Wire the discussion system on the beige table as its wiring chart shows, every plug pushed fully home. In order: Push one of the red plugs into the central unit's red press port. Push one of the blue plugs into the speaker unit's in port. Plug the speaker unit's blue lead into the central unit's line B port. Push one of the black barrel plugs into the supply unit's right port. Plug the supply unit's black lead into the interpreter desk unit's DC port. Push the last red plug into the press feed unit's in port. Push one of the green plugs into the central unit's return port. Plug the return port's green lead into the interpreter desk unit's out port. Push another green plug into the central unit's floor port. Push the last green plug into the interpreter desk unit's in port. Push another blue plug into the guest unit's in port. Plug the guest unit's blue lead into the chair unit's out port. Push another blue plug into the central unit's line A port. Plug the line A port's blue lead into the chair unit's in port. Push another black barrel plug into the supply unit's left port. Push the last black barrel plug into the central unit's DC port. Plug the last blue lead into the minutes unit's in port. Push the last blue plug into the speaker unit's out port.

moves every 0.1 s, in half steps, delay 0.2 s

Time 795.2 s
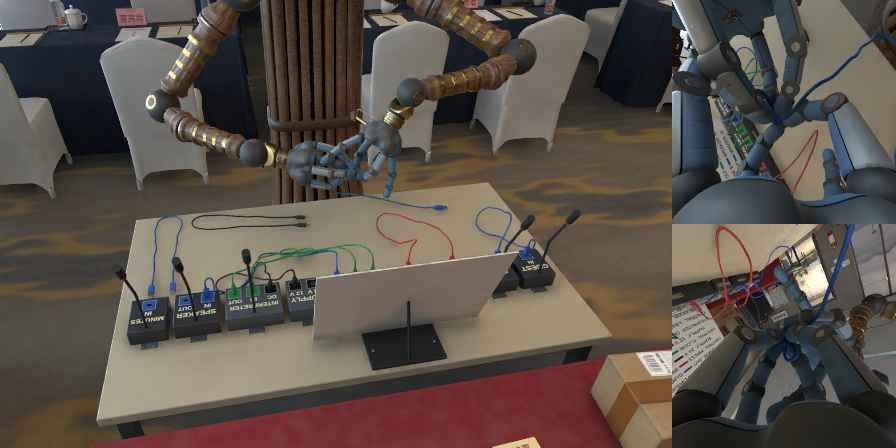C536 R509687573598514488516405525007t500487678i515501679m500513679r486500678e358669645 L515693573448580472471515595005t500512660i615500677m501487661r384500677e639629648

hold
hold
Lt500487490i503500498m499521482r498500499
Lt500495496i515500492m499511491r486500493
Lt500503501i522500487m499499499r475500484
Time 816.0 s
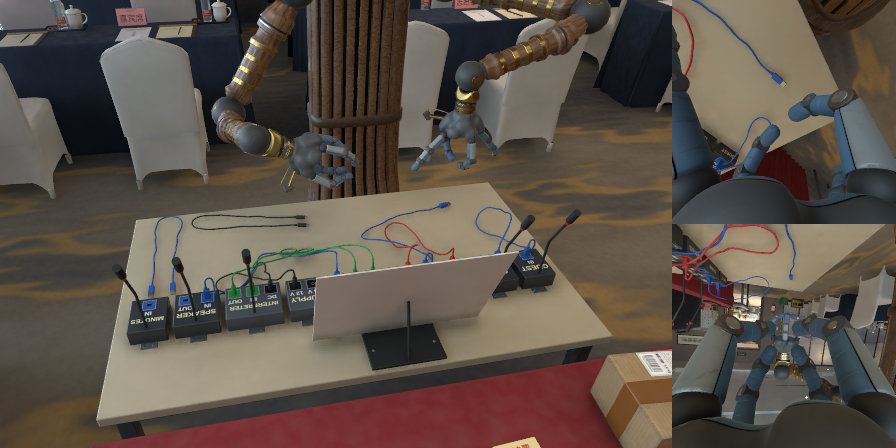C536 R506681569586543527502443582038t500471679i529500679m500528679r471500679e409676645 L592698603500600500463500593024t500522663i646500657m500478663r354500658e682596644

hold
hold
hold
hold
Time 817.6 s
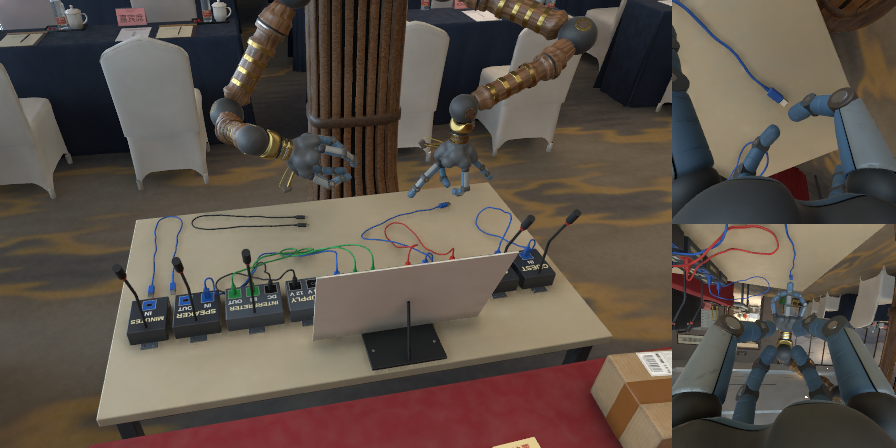C536 R507681569586543527502443582038t500471679i529500679m500528679r471500679e409676645 L592722603500600500463500593024t500522663i646500657m500478663r354500658e679611645

L500556500500488500500e487538500
L500546500498490499500
L499538502
L499528502
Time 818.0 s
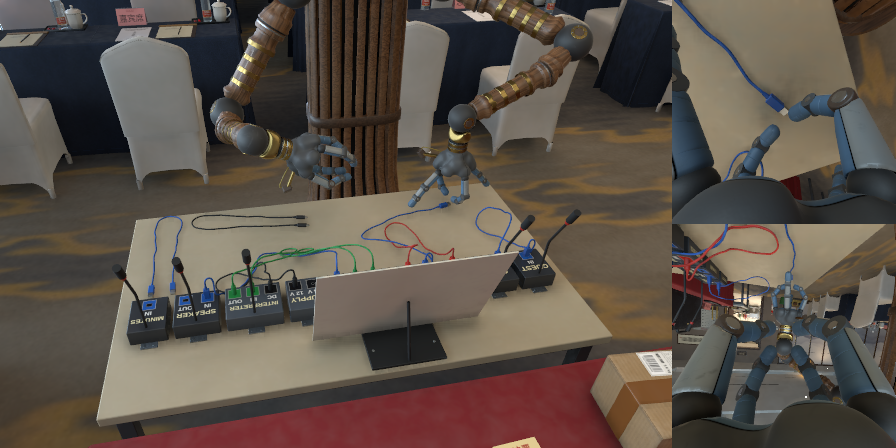C536 R507681569586543527502443582038t500471679i529500679m500528679r471500679e409676645 L592731603500600501457499590024t500522663i646500657m500478663r354500658e677618645

L502514501
L500504503
hold
Lt500498500m500502500
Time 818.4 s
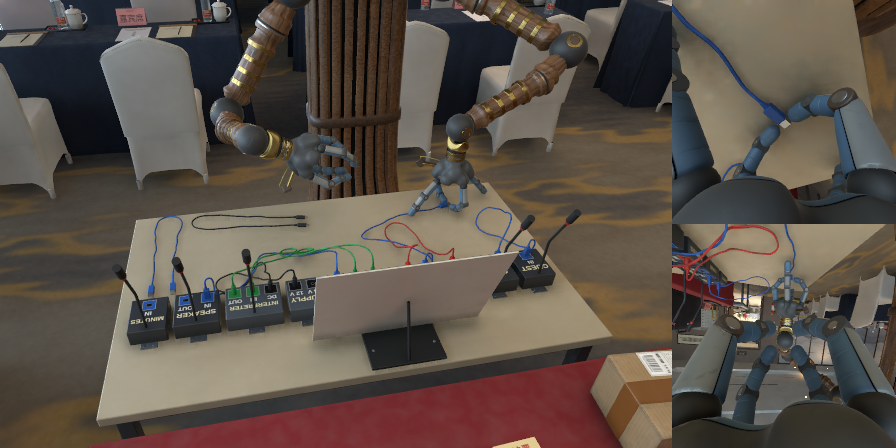C536 R507681569586543527502443582038t500471679i529500679m500528679r471500679e409676645 L592738602500600500455500589024t500521663i646500657m500478663r354500658e676622646

Lt500496500m500505500
hold
Lt500496501m500504501
Lt500496501m500504501
Lt500496501m500504501
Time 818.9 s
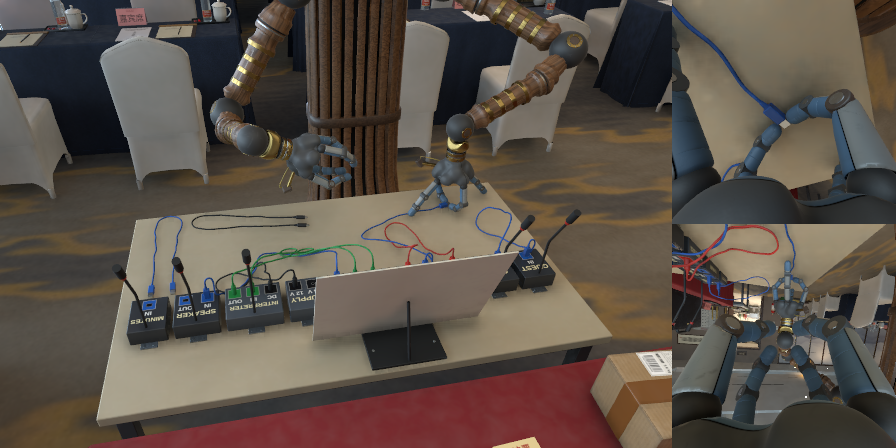C536 R507681569586543527502443582038t500471679i529500679m500528679r471500679e409676645 L592738602500600500455500589015t500517662i646500657m500482662r354500658e676622646

Lt500496501m500504501
Lt500498498i499500501m500505497r501500501
Lt500492492i496500504m500514488r506500505
Lt500486486i493500506m500523479r508500506
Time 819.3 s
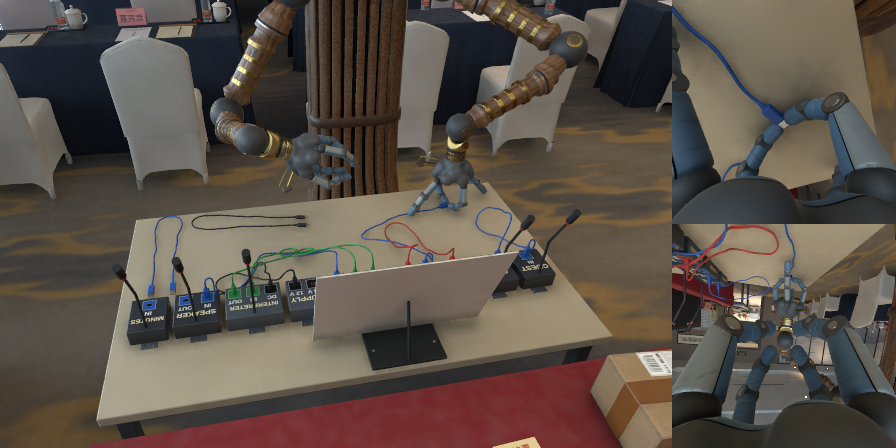C536 R506681569586543527502443582038t500471679i529500679m500528679r471500679e409676645 L592737602500600500455501589008t500513663i646500657m500485663r354500658e676622646

L500498503t500484486i492500506m500524478r508500506
L499484502i492500506m501521483r508500506
L497470500500500503500t500485488i492500506m501522483r508500506
L488458496501502506500i492500505r508500505e507476495
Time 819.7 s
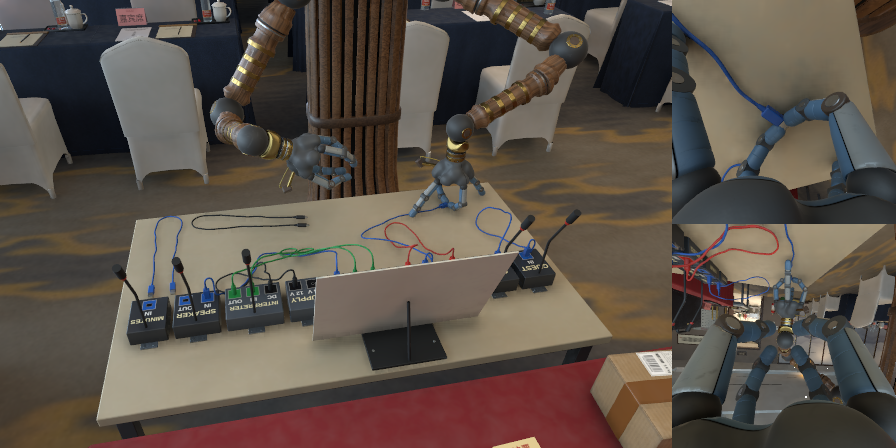C536 R507681569586543527502443582038t500471679i529500679m500528679r471500679e409676645 L592737602501600500455500589005t500513661i639500663m499488659r362500664e676622646

L481452488500506510500i492500505r508500505e506472492
L472446481501510518500i492500505m501521482r508500505e510472500
L463440476502514527500t500484487i492500505r508500505e514474508
L460436473501516531500i491500505r509500504
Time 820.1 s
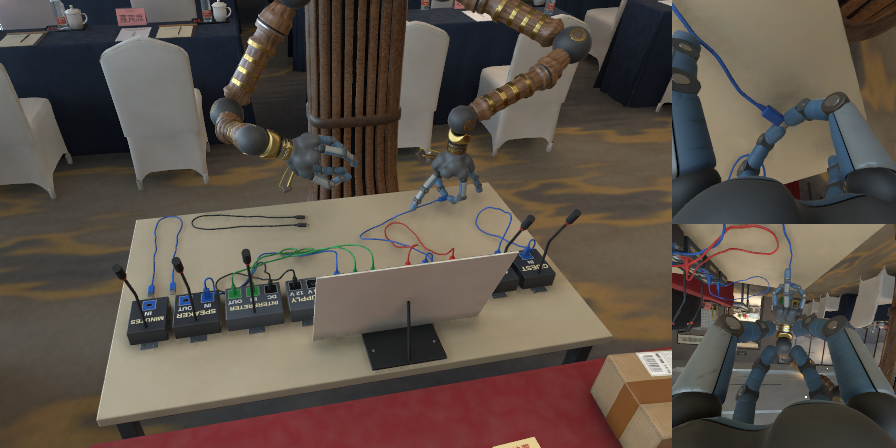C536 R507681569586543527502443582038t500471679i529500679m500528679r471500679e409676645 L589728601494600500458498591005t500513662i629500670m499488660r372500670e678616646

R506500505501500498500 L457436471501514531500i491500504r508500504
R533504510503500490500 L455436470500514533500
R560508517503500480500 L455436470498516532500
R572510521504500475500e556536519 L457436471497514533500
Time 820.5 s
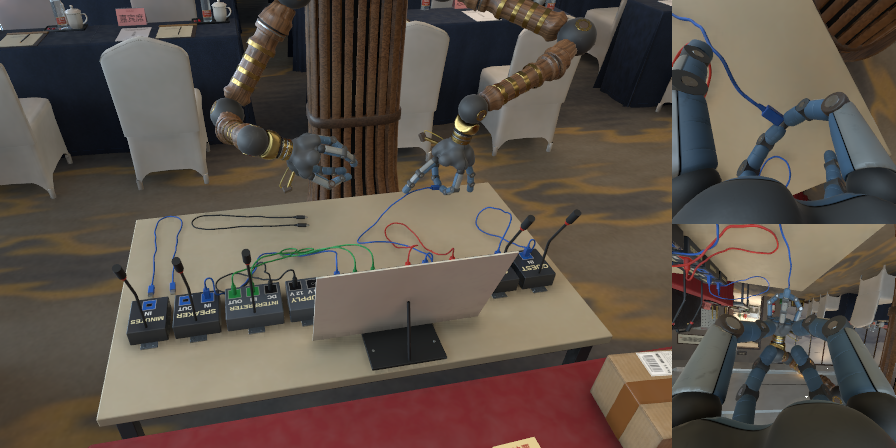C536 R507681569587542527502443582038t500471679i529500679m500528679r471500679e410676645 L580716595475597502468490594005t500513662i619500675m499488660r382500675e680613647

R574510523504500475500 L455438470497514533500
R572510521504500475500 L455438470495514532500
R574510520506502477500 L458440472495512529500e493526502
R574510520506502477500 L474464485497506520500e494516501
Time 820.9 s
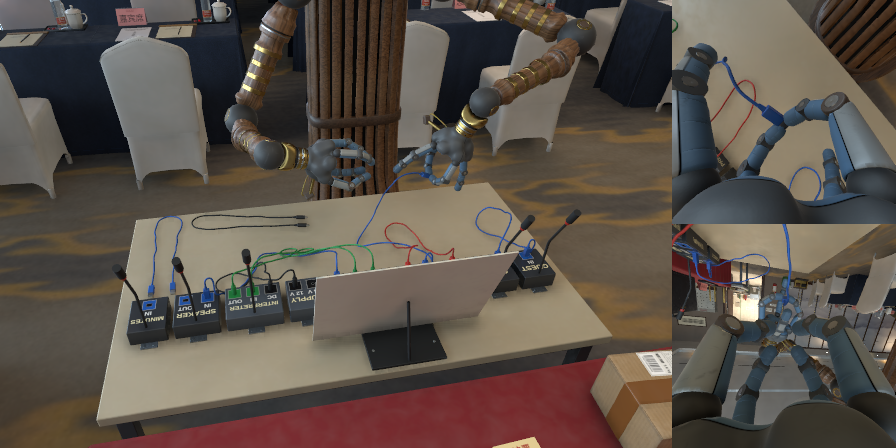C536 R522683573592526528492441580038t500471679i529500679m500528679r471500679e422684650 L569701588453588505482485597005t500513662i616500676m499488660r384500677e680615649

R568510520505500478500 L490488497e496512502
R540506514503500487500 Le497506500
R512502507
hold
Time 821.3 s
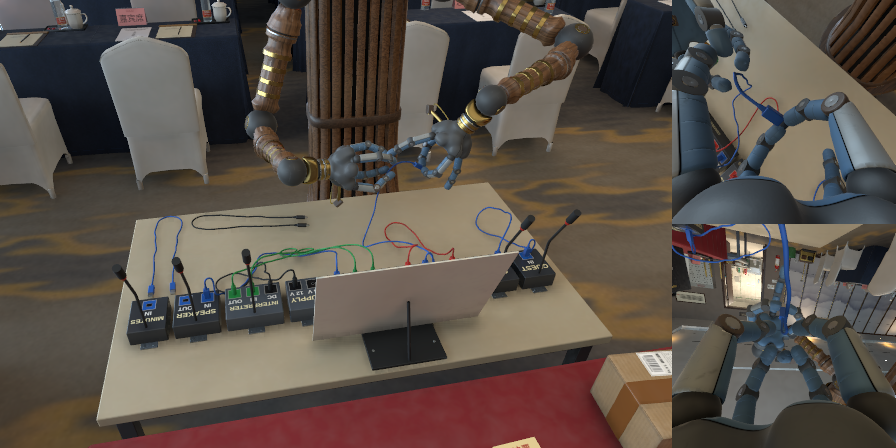C536 R540685577595506529480440577038t500471679i529500679m500528679r471500679e438691655 L563693584441581506490486598005t500513662i616500676m499488660r384500677e680618650

R496498502
R499498502497500500500t500497500i503500500m500504500r497500500
R507496501487492497500t500496500i504500500m500505500r495500500
R518494499475484496500t500496500i504500500
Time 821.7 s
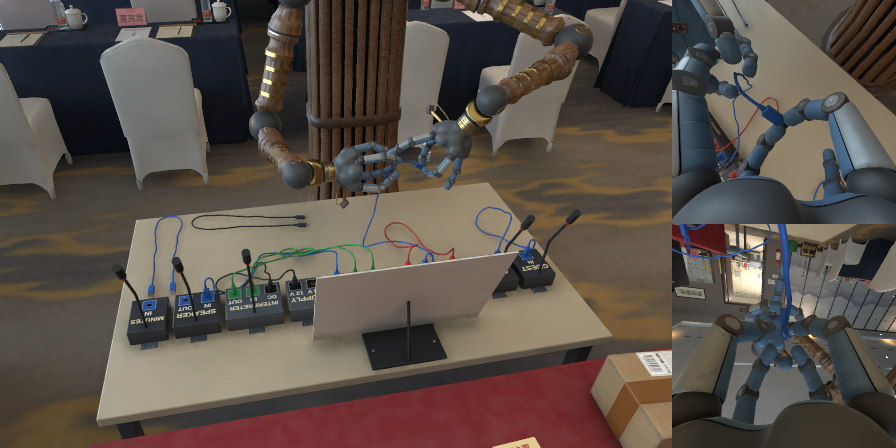C536 R540685578596506529480440578038t500471679i529500679m500528679r471500679e438691655 L563693584441581506490486598005t500513662i616500676m499488660r384500677e680618650

R526492500471480495500
R527494501472480493500
R529496508481486495500e496484453
R533500513490494497500e503494477
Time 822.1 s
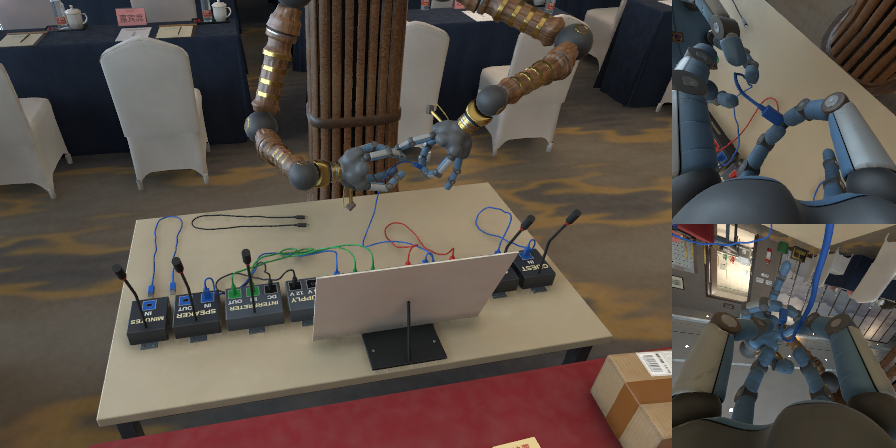C536 R545684578591509540468456584047t500466679i533500679m500533679r467500679e435687642 L563693584441581506490486598005t500513662i616500676m499488660r384500677e680618650

R536502519e512502494
R538504520t500503500i497500500m500498500r503500500e517504501
R527506514t500505500i495500500m500496500r505500500
R513506506t500502499i496500498m500497499r504500498
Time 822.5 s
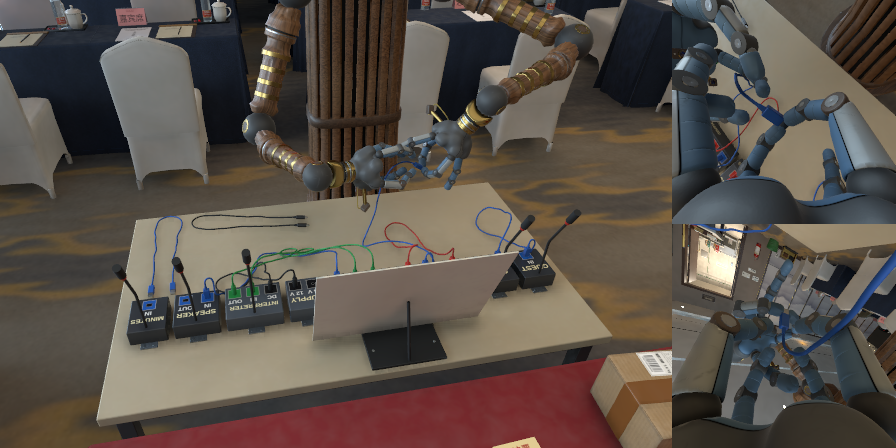C536 R553684580589510544463462585047t500466679i534500679m500533679r466500679e437686639 L563693584441581506490486598005t500513662i616500676m499488660r384500677e680618650

R508506503t500510496i485500493m500485494r515500493
R508506503t500501500i498500500m500499500r502500500
R509506505t500506498i492500497m500492497r508500497
R509506505t500497502i506500503m500505503r494500503
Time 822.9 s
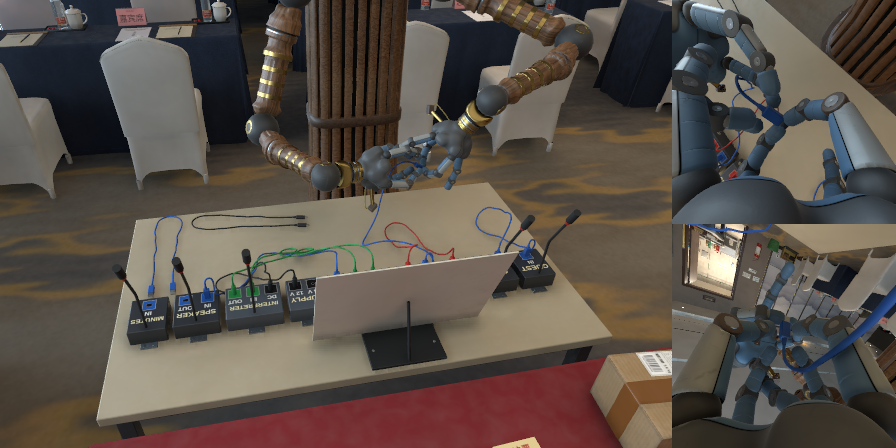C536 R556686581590510543463462585036t500472677i526500677m500527677r474500677e438687640 L563693584441581506490486598005t500513662i616500676m499488660r384500677e680618650

hold
Rt500496502i506500503r494500503
Rt500499501i500500501m500500501r500500501
Rt500502502i497500501m500496501r504500501
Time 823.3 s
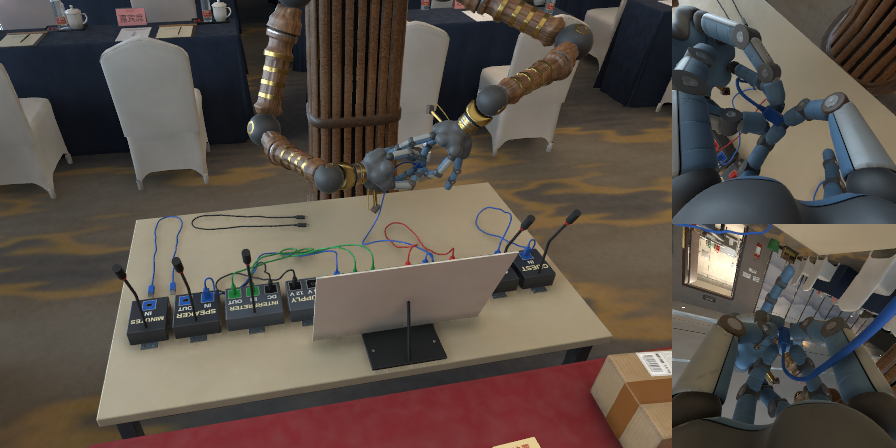C536 R558687582590510543463462585034t500474678i527500678m500527678r473500678e439687640 L563693584441581506490486598005t500513662i616500676m498488660r384500677e680618650

Rt500503501i496500500
Rt500504501i495500500m500495500r505500500
Rt500505500i495500500m500494500r506500500
Rt500505500i495500500m500494500r506500500
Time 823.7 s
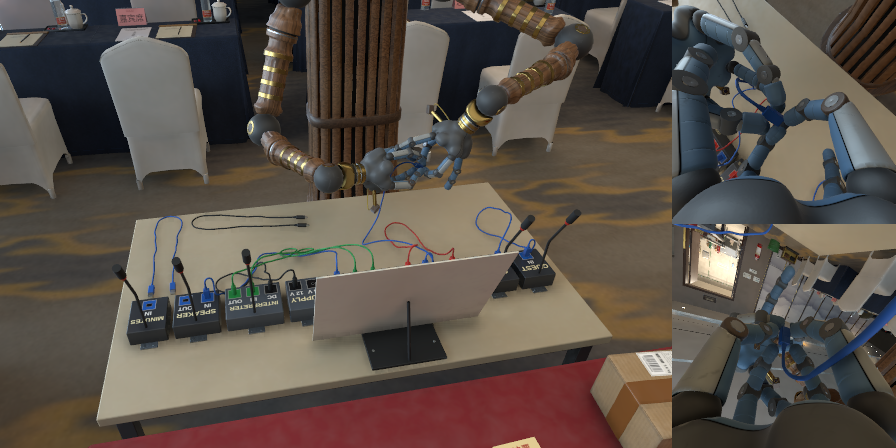C536 R558687582590510543463462585027t500477679i524500679m500524679r476500679e439687640 L563693584441581506490486598005t500513662i616500676m498488660r384500677e680618650

Rt500505500i495500500m500494500r506500500
Rt500505500i495500500m500493499r506500499
Rt500503500i495500500m500493499r506500499
Rt500499499i499500499m500498499r506500499
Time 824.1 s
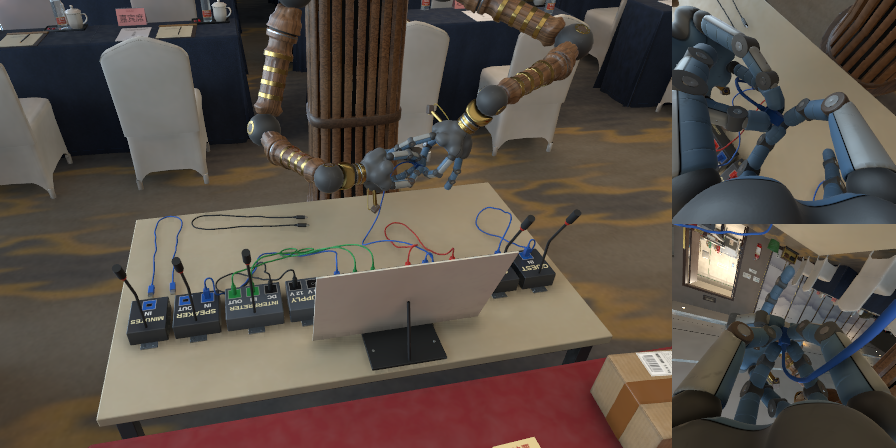C536 R558687582590510543463462585015t500483679i519500679m500518680r482500679e439687640 L563693584441581506490486598005t500513662i616500676m498488660r384500677e680618650

Rt500503499i497500498m500496498r502500499
Rt500514493i481500490m500481489r517500490
Rt500524486i467500478m500467477r531500478
Rt500530479i459500468m500458467r539500468
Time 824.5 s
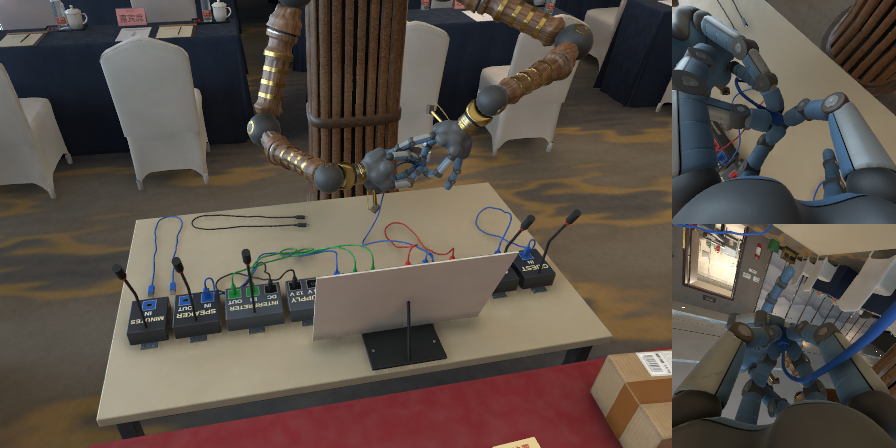C536 R558687582590510543463462585012t500484679i517500679m500515679r486500679e439687640 L563693584441581506490486598005t500513662i616500676m498488660r384500677e680618650

Li499500501m504521483r501500500
hold
Rr537500470
hold
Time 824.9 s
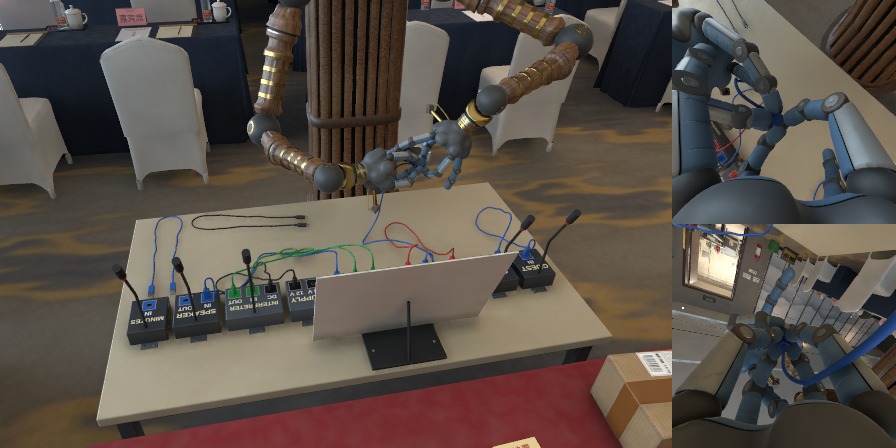C536 R558687582590510543463462585009t500485678i515500678m501513678r488500677e439687640 L563693584441581506490485598005t500513662i616500677m498488660r385500677e680618650

hold
R499500502 Lt500483486m504522481
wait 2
Lt499487490m503518486
Lt500496497m501507496
Lt500501500m500500501
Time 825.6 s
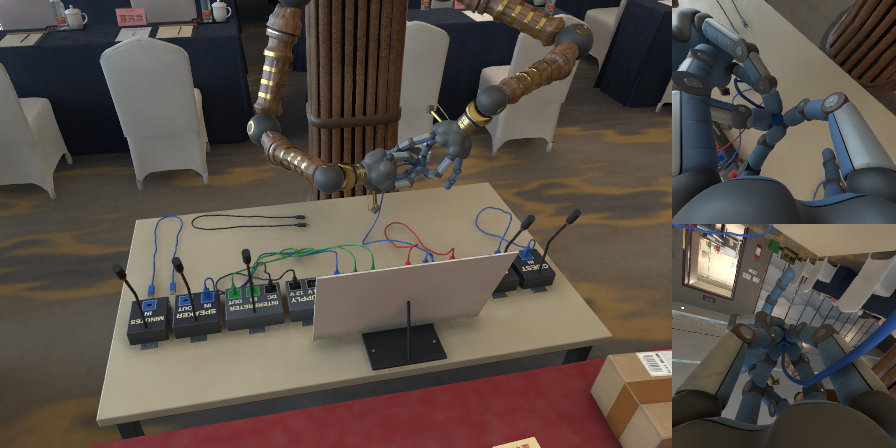C536 R558688582590510543463463585009t500485678i515500678m500514678r488500677e439687640 L563693584441581506490485598005t500513662i615500677m498488660r385500677e680618650

Lt500501500m500499500
Rt500527482i464499472m500463471r534501473 Lt500501499m500498499
Rt500521487i471499480m501470479r527501480 Lt500501499m500498499
Ri472499481r527501481 Lt500501499
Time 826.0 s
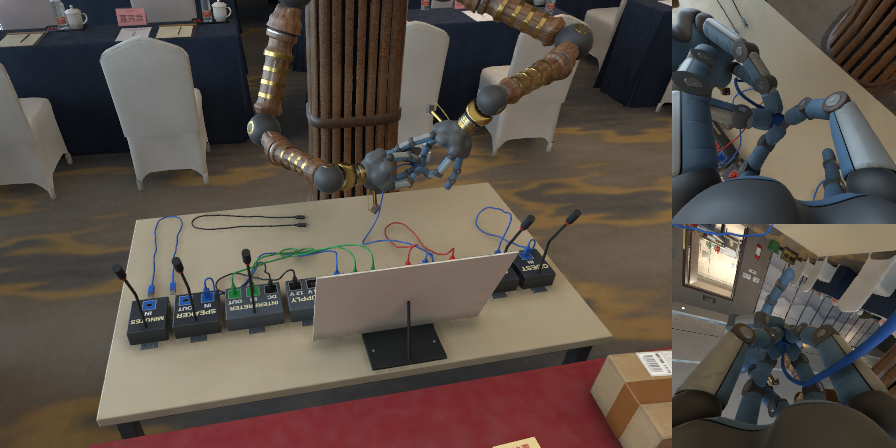C536 R558688582590510543463462585008t500485678i514501678m499513678r488499677e439687640 L563693584441581506490486598009t500515662i615500677m497487661r385500677e680618650

hold
L500496503t500503500m500497500
L509484505t500506500i515500492m501495501r486500493
R498500503502502501500 L517470508t500505501i517500491m502494502r479500489
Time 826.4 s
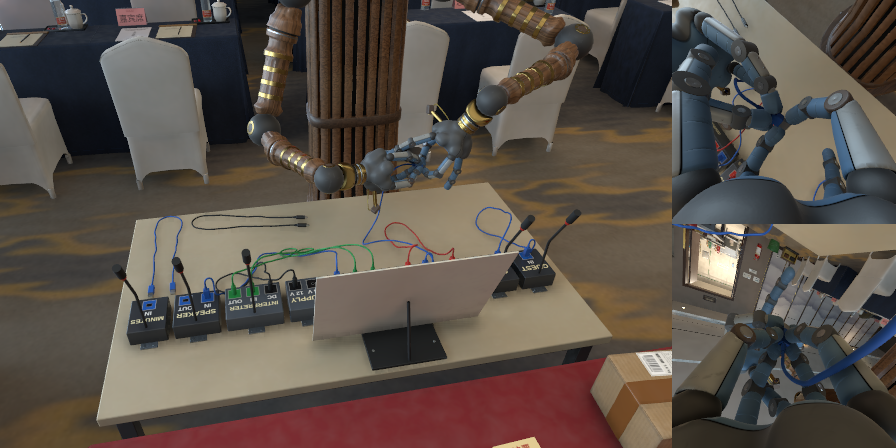C536 R558687582590510543463462585009t500485679i515501678m499513678r488499677e439687640 L563693584441581506490486598012t500517662i615500677m497485660r385500677e680618650

R498500503511508506500 L518466516t500502501i517500490r483500490
R498498506519516512500 L517466526i516500489m502497502r484500489
R498498506524520514500t500523486i470498479m501469478r529501479e504514544 L515466532i513500490r488500491
R496498505526520513500t500525483i467498475m501465474r532501475 L513466538i509500492
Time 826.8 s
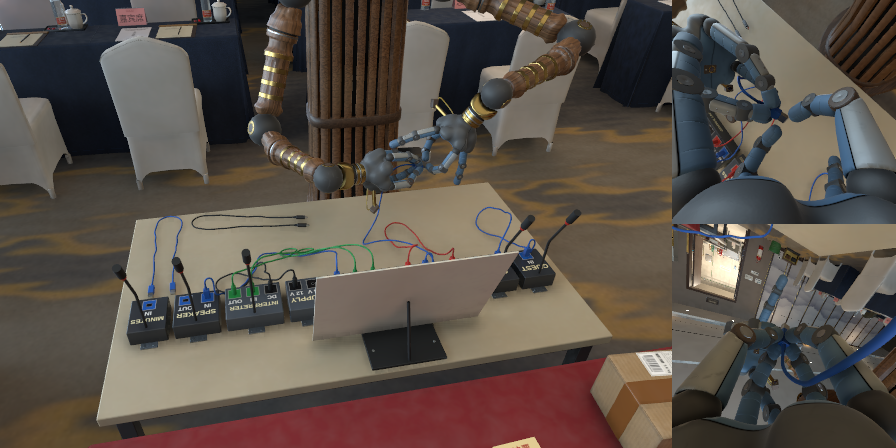C536 R558688582591510541467458585009t500485679i514502678m499513678r488499677e440688642 L566688586441581505490486598023t500522662i631500669m499480662r367500668e682615653

R496498505526520513500t500528481i463499472m501462470r536501472 L512468543i505500496r496500496
R498498506527522511500t500529480i462499470m502460468r537501470 L511472541r498500498
R498498506525520510500 L506482525i501500499
R498498506525520510500i463498470r537502470
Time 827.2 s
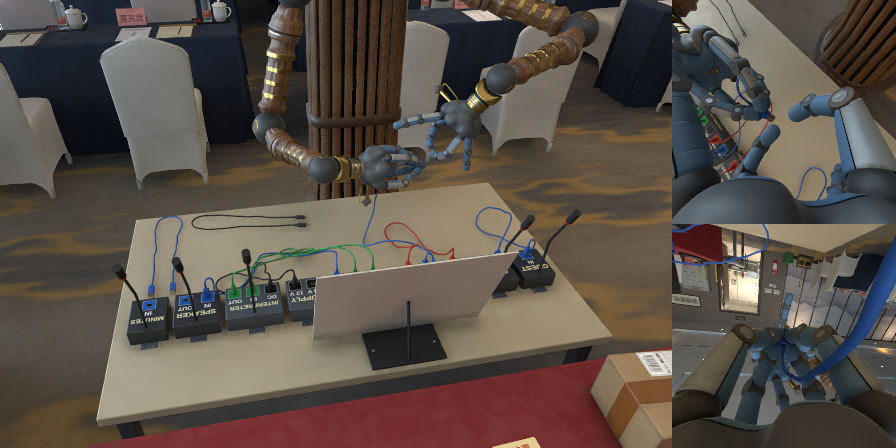C536 R558688582595513526487438577008t500485679i514502677m498513678r488498677e444693657 L570680595441581505490486599024t500522663i646500658m500478663r355500659e688611663

R498498503527520508500e473498525 Li501500499
R496498505528520507500e449490513 Li503500497
R497498508526522505500e435484508 Li505500496
R497498508526522505500e433480504 L498498503
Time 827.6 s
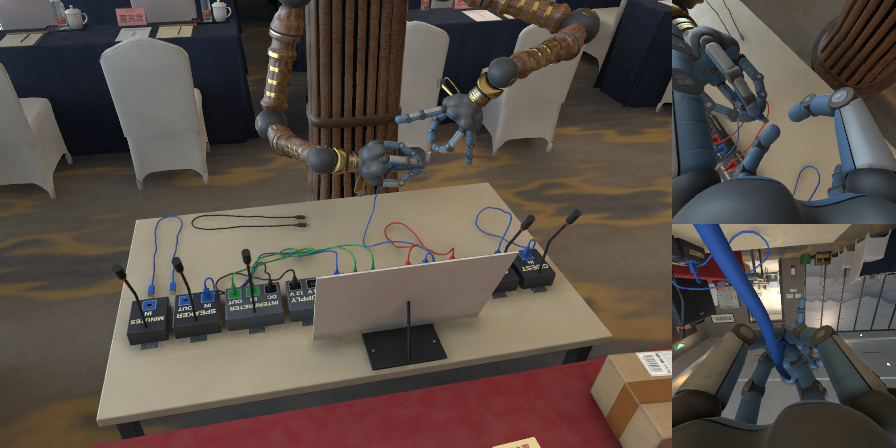C536 R558688582598516514504423563008t500485679i513502677m498513678r488498677e437692663 L571679597441581506490486598024t500522663i643500660m500478663r354500658e688610663

R496498505528522504500e436478498 Li502500498
R498498506527522501500e440476496
R498498506526522500500e444474497
R498498503527524501500e447474493
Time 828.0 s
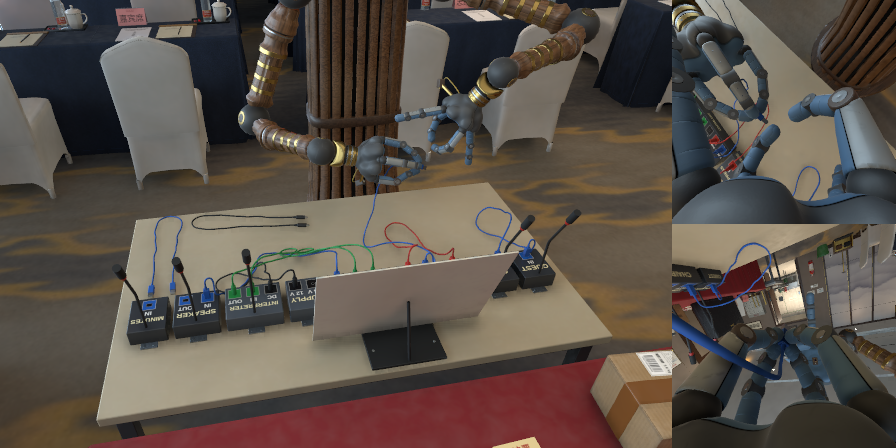C536 R558688582598518500516411543008t500485679i513502677m498513678r488498677e423687663 L571678597441581506490486598024t500522663i646500657m500478663r354500658e688611664

R498498503527524501500e451474492
R498498506526522500500e458476492
R498500506525524497500e465480496
R498498506524522496500e474486500
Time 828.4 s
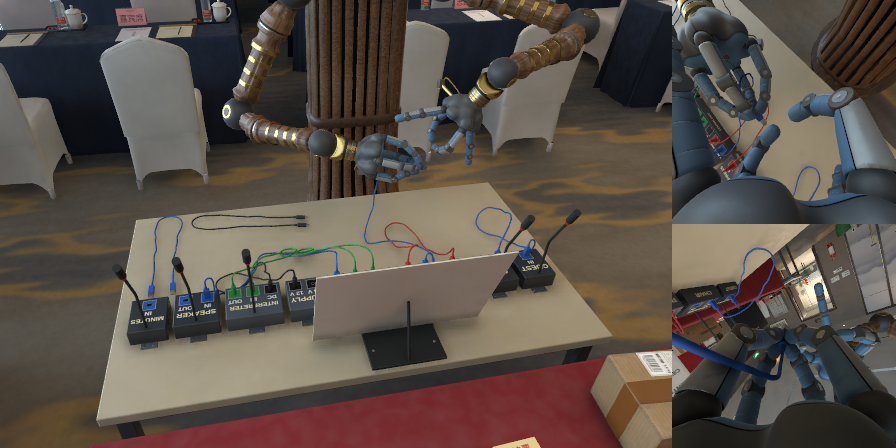C536 R558688583597520487522405520008t500485679i513502677m498513678r488498677e412681662 L571678597441581506490486598024t500522663i646500658m500478663r354500658e688610664

R499496504515514497500
hold
Rt500527482i465498474m502463472r534502473
Rt500521486i472498480m502470479r528502480
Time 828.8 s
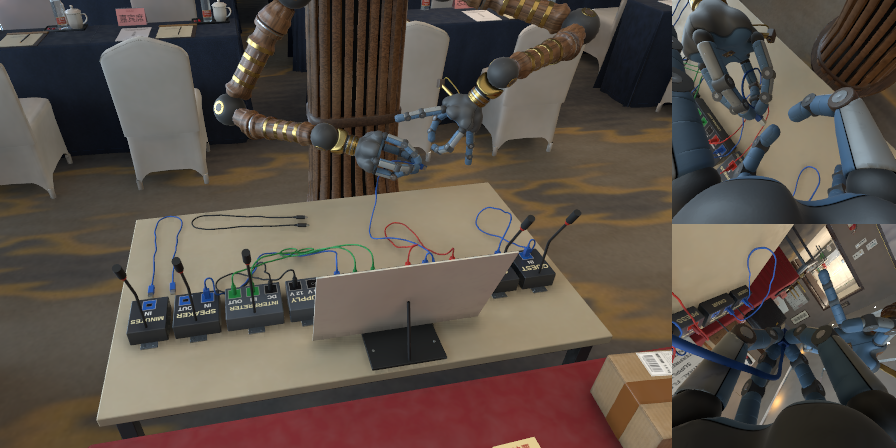C536 R558687583595521477522403504008t500485679i513502677m498513678r488498677e408680662 L571678597441581506490486598024t500522663i646500658m500478663r354500658e688610663

Rt500521487i473498481m502471480r527502481
hold
hold
R500500503
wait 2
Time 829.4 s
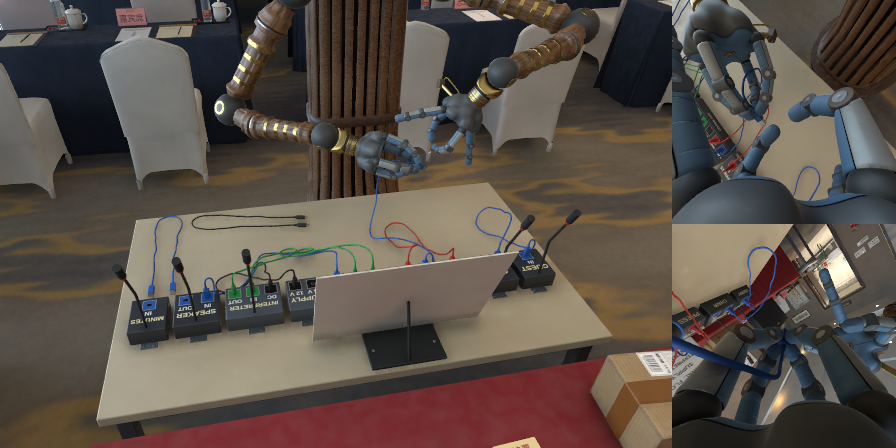C536 R558687583595521477522403504008t500485679i514502678m498513678r488498678e409680663 L571678597441581506490486598024t500522663i646500658m500478663r354500658e688610663

hold
R514500483497500513500e512500459 L538506504496504492500e509478512
R528500461495500529500e543514439 L576514507494506485500e518464529
R536498454494502533500t500522485i471498479m502469478r529502479 L592516506494506482500e519466538
R534500453494502533500t500525483i467498476m502465474r533502475 L592516506494508482500e515466532
